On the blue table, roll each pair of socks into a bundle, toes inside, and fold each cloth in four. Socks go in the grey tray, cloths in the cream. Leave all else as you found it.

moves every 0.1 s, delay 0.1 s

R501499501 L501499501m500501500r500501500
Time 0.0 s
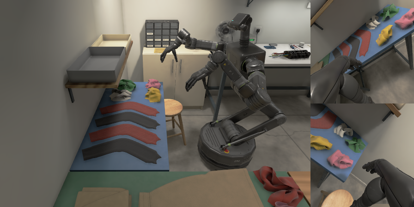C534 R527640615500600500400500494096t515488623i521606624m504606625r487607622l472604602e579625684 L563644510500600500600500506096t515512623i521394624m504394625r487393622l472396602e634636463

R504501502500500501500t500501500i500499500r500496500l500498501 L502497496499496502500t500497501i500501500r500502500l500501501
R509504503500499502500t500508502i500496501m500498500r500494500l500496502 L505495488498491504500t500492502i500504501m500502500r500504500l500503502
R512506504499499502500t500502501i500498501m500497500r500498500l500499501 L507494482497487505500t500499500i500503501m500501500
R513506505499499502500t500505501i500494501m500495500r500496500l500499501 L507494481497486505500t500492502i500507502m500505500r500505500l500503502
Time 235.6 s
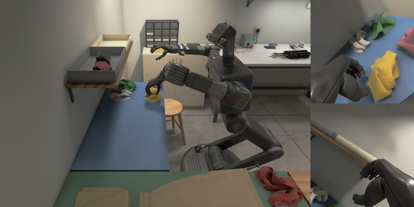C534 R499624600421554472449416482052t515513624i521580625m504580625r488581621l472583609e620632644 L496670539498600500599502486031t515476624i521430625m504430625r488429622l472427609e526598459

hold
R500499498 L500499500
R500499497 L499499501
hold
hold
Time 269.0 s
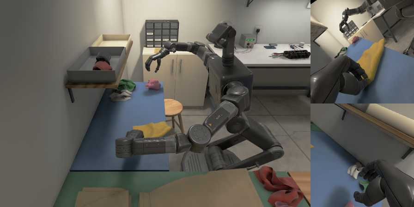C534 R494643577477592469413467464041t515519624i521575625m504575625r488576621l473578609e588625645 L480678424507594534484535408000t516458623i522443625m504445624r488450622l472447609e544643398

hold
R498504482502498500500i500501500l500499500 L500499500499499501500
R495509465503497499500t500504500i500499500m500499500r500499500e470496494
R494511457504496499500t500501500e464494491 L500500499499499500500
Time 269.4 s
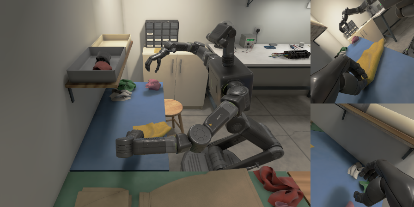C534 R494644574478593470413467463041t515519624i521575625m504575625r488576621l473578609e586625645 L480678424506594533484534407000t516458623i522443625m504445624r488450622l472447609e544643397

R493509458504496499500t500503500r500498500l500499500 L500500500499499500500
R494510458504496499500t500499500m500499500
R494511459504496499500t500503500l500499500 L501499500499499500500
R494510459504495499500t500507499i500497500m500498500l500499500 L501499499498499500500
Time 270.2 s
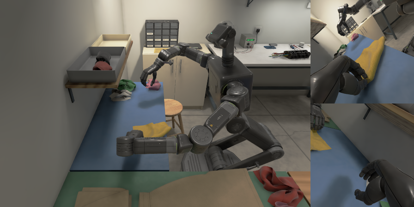C534 R488654538485597479418476449035t515524624i521574625m504574625r488573621l472576609e553622630 L479679424505595530486531406000t516458623i522443625m504445624r488450622l472447609e545643396

R494510460503496499500t500498501r500499500l500499500 L501499500499499500500
R494510460504496499500t500502500 L501500500499499500500
R494510460504496499500t500500501m500499500l500499500 L501499500498499500500
R494510460504496499500t500502500l500499500 L500498500
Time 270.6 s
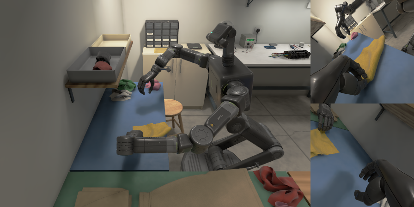C534 R485659520488598484421481442034t515523624i521572625m504572625r488572621l472575609e538621616 L479679423504596528487529405000t516458623i522443625m504445624r488450622l472447609e545642396

R494510460504496499500t501506499i500497500m500498500r500499500l500499500 L500498500499499501500
R494510460504496499500t500501499i500501500m500501500l500499500e478499460 L501499501499499501500
R494510459503495499500t500505499i500499500m500499500r500499500l500499500e481499459
R494510459503495499500t499497501e483501458 L501499501498500500500
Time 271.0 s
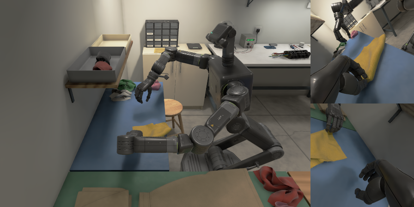C534 R482664505491599489424486437029t515526624i521570625m504571625r488572621l472574609e527621600 L479679423503596527488527404000t516458623i522443625m504445624r488450622l472447609e546642395

R494510461503496499500t500498501m500498501r500498500l500498500e486503458 L500499501498499500500
R494512461503496499500t500499500m500500501e488505457 L500500500497498500500
R494512462503496499500t501506499i500497500m500499500l500498500e491506457 L501499500496498501500
R495514463502496498500t500499500i500501500e494508459 L501500500496498501500
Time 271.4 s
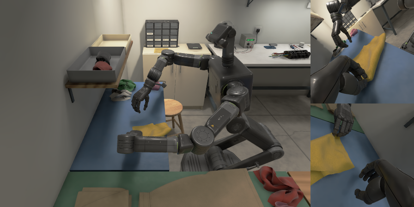C534 R479669485494600494428492431030t515525624i521570625m504570626r488570621l472572609e521622581 L479680422503597524489524403000t516458623i522443625m504445624r488450622l472447609e547642395

R494514463502496498500t500503500i500499500m500498499r499498500l500498500 L501499499496498501500
R494514463502496498500t499498501m500498500 L501500500495498500500
R495513465502496499500t500502500m500499500r500499500 L500500500496498500500
R498510479501497499500t500507499i500497500m500498500 Lt500494498i499506498m500502500r500498500l500499500
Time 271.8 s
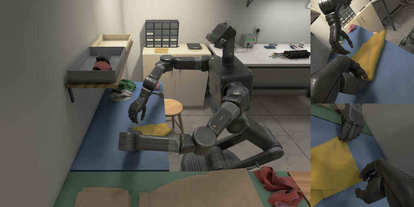C534 R476676468499600498433498426026t515528624i521569625m504569625r487568621l472570609e519625562 L479680422502599517492517402000t516458623i522444625m504445624r488450622l472447609e548642393

R500507494500499500500t500499500i500501500m499500500 L501498500499499500500t500501500i499502499m500499500r500495500l500495500
R500505502i500499500m500499500 L502498500499500500500t499506502i499499500m500497501r500493500l500494500
R501505502 Lt500508501i500497500m500495500r500493500l500494500
R501505501 Lt500508501r500495500l500494500
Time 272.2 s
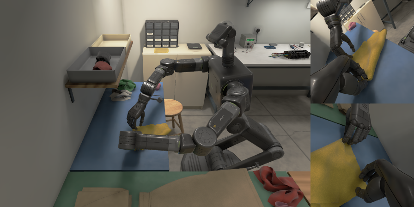C534 R475680463499600499435499424023t515530624i521568625m504568625r488568621l472570609e520628556 L478680421501599515494515401000t515459623i521444625m504445625r488447622l472445609e548641393

R501505500 L501499499t500504500
L501498499t500504500i500496500m500496500r500496500l501495500
L501497499
L501497499t500505500i500495500m500495500r500494500l500495500
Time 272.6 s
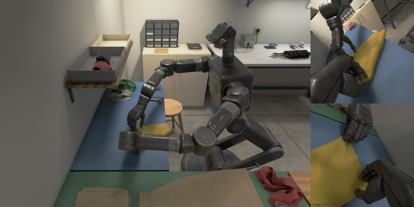C534 R475683463499600499435499424026t515527624i521568625m504567625r488568621l472570609e520630556 L478680420502599515493515401012t515467624i521440625m504440625r488440622l472437609e548641393

Lt500503500i500497500m500497500r500497500l500497500
L501498499t500505500i500495500m500495500r500494500l500494500
L501497499t500503500i500497500m500497500r500497500l500497500
L501497499t500506500i500494500m500494500r500494500l500494500
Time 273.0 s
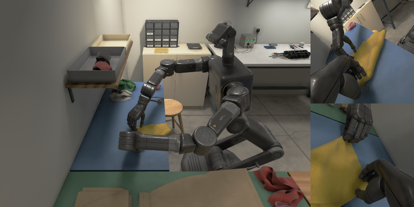C534 R475683463499600499435499424026t515527624i521568625m504567625r488568621l472570609e520630556 L478680420502599515493515401021t515471624i521435625m504435625r488435622l473432609e548641393

Rt500499500 L502495499500499500500t500503500i500497500m500498500r500498500l500498500
L506487499500496500500t500505500i500496500m500496500r500496500l500496500e508495492
L510478499500492501500t500503500e516491484
L512473498500490501500t500503500i500497500m500497500r500497500l500497500
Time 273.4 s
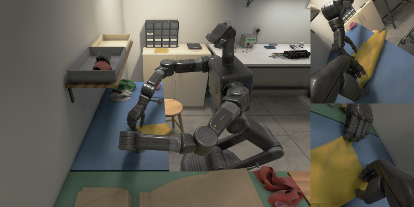C534 R475683463499600499435499424026t515526624i521568625m504567625r488568621l472570609e520630556 L479678419501599515496515401031t515476624i521430625m504430625r488430622l472428609e550640391

L512474499500490500500t500503500i500497500m500497500r500497500l500497500
L513480500501488500500
L515484501502485500500i500498500r500498500l500498500
L516487501502484501500
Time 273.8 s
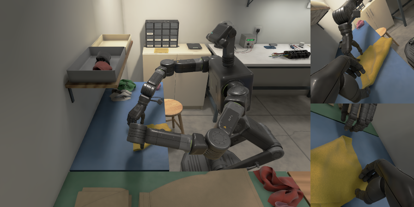C534 R475683463499600499435499424026t515526624i521568625m504567625r488568621l472570609e520630556 L484668418498599515511515402038t515480624i521426625m504426625r488426622l472424609e559637384

L517487501502485501500t500501500i500499500m500499500r500499500l500499500
L517487502502485500500
L516488502502486500500
L510492502502491501500
